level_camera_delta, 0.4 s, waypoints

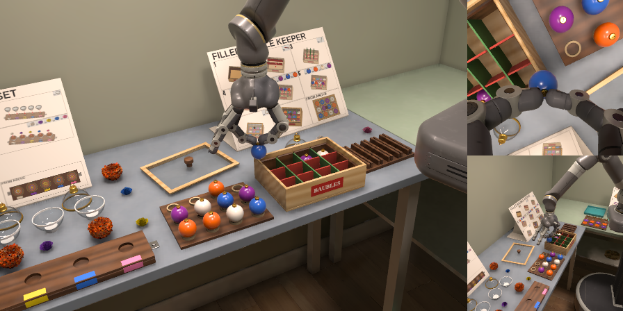R 23 529 993, 0 100 0, -99 0 13, 2, tips 0 -14 158, 30 105 171, 0 11 161, -30 106 171. Base. Camera 1455, -3 49 87, 100 7 0

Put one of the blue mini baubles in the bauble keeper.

R567515529500473499498t500504498i500500500m500496497r500500500 B500500500
